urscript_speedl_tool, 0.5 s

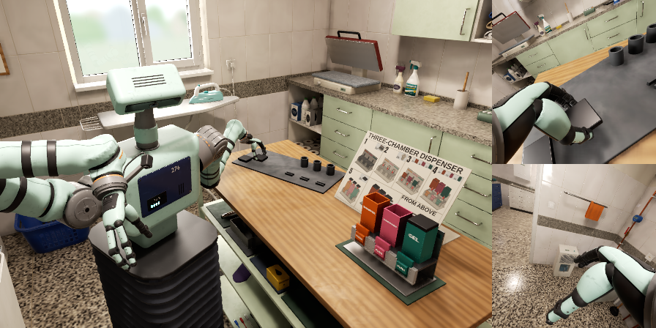R -214 421 534, 46 88 -12, -6 -11 -99, 81, tips 13 -10 103, 18 89 104, 3 90 105. L 49 704 1568, 26 94 -22, -64 0 -77, 45, tips 14 -11 105, 16 -69 105, 3 -69 105. Base. Camera 760, -1 43 90, 100 3 0

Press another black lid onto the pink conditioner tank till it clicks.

speedl(in_tool([0.000, 0.001, 0.001, 0.00, 0.00, 0.00]), a=5) # right
rq_move(0) # right
set_thumb([0.000, 0.000, 0.000]) # right
set_index([0.000, 0.000, 0.000]) # right
set_middle([0.000, 0.000, 0.000]) # right
speedl(in_tool([0.246, 0.036, 0.024, -0.03, 0.00, 0.10]), a=5) # left
rq_move(159) # left
set_thumb([-0.002, -0.001, 0.000]) # left
set_index([0.000, 0.000, 0.000]) # left
set_middle([0.000, 0.000, 0.000]) # left
set_base([0.000, 0.000, 0.000])
